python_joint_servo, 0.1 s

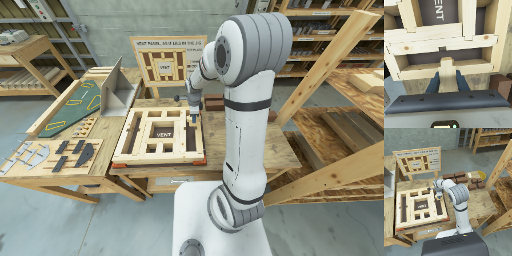R joints -15 20 116 -1 43 -74, 505 118 161, 2 -1 -100, 100 0 2, 36. Torso joints 543. Base. Head -2 52. Camera -1 148 718, 62 -2 -79, -4 -100 0
arm.servo_j([-0.263, 0.354, 2.024, -0.014, 0.749, -1.294])
arm.gripper.move(0.036)
torso.move(0.543)
base.move(0.000, 0.000, 0.000)
head.move(-0.037, 0.907)

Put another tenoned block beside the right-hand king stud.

arm.servo_j([-0.296, 0.367, 2.038, 0.013, 0.731, -1.300])
arm.gripper.move(0.026)
head.move(-0.036, 0.905)
